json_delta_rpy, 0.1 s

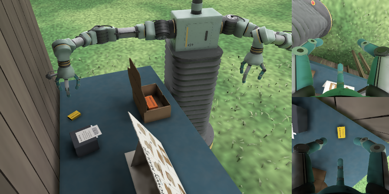R 310 -775 197, 4 -10 -99, -99 -15 -2, 78, tips 0 -47 146, 40 23 146, -41 24 147. L 349 231 200, 0 0 -100, 34 94 0, 99, tips 0 57 147, 50 -29 146, -50 -29 147. Base. Camera 1298 -447 853, -79 8 -61, 12 99 -3

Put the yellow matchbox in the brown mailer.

{"right": {"position": {"x": -0.8, "y": -0.9, "z": -4.4}, "rotation": {"roll": 0.3, "pitch": 0.1, "yaw": 0.4}}}
